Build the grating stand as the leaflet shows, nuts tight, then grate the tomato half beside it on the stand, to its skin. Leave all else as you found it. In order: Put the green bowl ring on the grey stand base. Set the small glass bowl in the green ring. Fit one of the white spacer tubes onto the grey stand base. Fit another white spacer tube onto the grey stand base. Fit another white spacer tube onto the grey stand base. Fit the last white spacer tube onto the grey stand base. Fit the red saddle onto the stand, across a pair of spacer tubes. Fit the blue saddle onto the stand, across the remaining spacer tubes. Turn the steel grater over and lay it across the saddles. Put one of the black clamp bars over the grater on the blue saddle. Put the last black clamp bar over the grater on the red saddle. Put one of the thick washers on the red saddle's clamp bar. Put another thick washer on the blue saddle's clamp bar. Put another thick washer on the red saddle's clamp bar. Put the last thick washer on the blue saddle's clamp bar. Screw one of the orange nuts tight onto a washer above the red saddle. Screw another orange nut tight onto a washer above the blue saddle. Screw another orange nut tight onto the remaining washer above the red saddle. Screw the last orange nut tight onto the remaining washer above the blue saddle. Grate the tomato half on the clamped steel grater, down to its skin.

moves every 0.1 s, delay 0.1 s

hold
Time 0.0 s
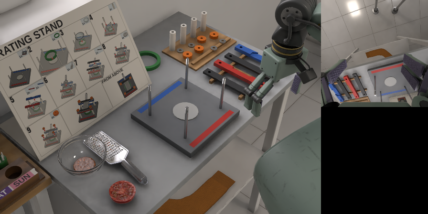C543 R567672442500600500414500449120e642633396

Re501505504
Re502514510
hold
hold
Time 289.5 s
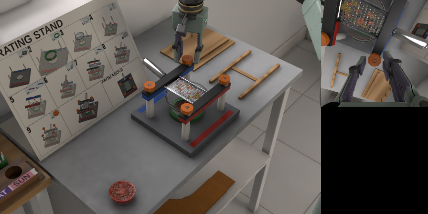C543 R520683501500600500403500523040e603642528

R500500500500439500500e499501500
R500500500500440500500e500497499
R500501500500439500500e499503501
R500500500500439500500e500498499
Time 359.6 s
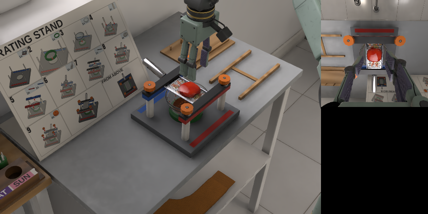C543 R524665470499600500433499426062e593631523

R510472491
R507480493
R503490496
hold
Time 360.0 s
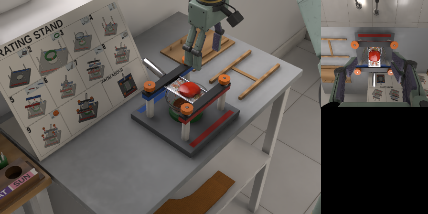C543 R528656467500600500433500426080e593627520

hold
hold
hold
hold
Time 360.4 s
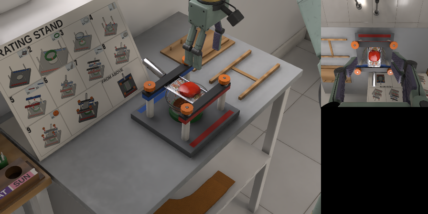C543 R528656467500600500433500426080e593627520

hold
hold
hold
hold
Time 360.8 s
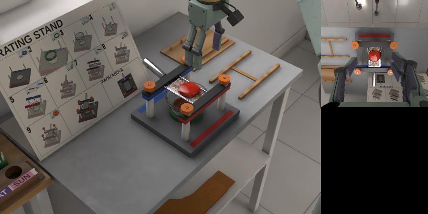C543 R527656467500600500433500426080e593627520

hold
hold
hold
hold
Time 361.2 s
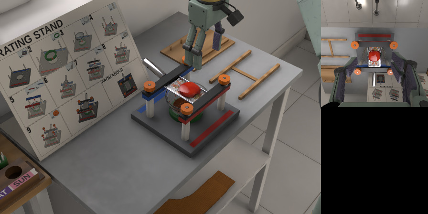C543 R527656467500600500433500426080e593627520

hold
hold
hold
hold
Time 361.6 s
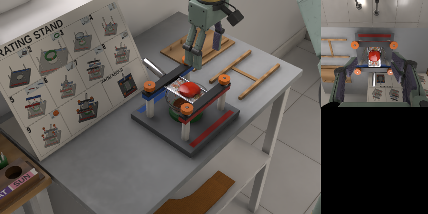C543 R527656467500600500433500426080e593627520

done
